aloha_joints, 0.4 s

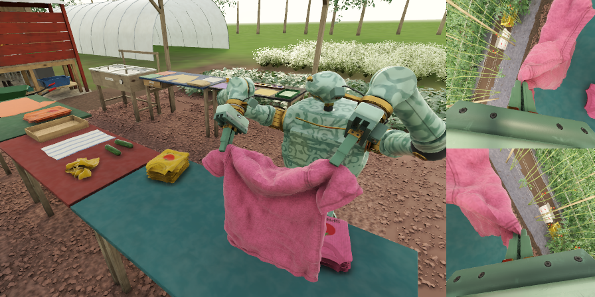R joints 127 30 -84 75 106 -86 -5, 681 -144 455, 73 21 -65, 68 -27 68, 3. L joints 125 23 -66 61 111 -104 -19, 673 155 513, 68 -25 -69, -73 -10 -68, 2. Torso joints 260. Base. Camera 1168 218 786, -70 -53 -48, -59 81 -2
[2.185, 0.408, -1.149, 1.064, 1.937, -1.819, -0.328, 0.02, 2.224, 0.517, -1.468, 1.313, 1.858, -1.494, -0.093, 0.02, 0.260, 0.000, 0.000, 0.000]

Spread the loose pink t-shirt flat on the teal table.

[2.174, 0.420, -1.150, 1.076, 1.947, -1.825, -0.324, 0.00, 2.274, 0.417, -1.409, 1.062, 2.026, -1.648, -0.349, 0.04, 0.260, 0.000, 0.000, 0.000]
